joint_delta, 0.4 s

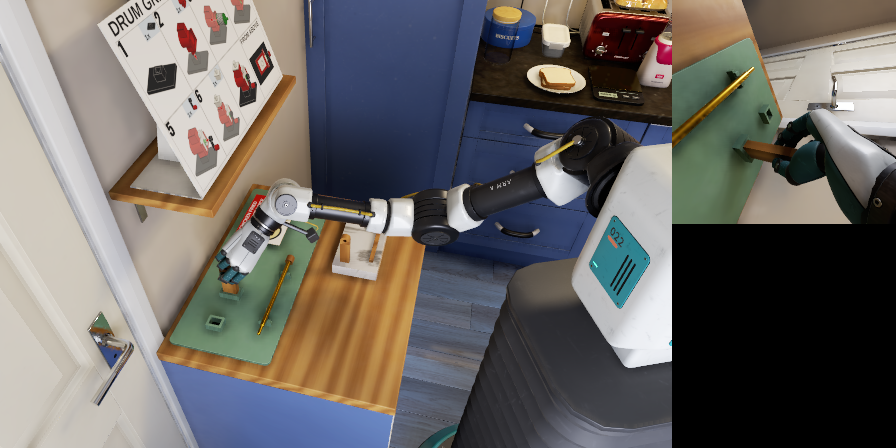R joints 35 24 65 52 -60 -96, 648 -384 87, 58 -26 -77, 40 92 0, 9, tips 15 33 124, 24 58 125, 6 56 125, -9 40 60, -21 40 55. Torso joints 446. Base. Camera 540 404 979, -12 -70 -70, -99 17 0

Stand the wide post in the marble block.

R491531550527468522491t502517494i499493497m499491495r500500497l500501498 B500500500
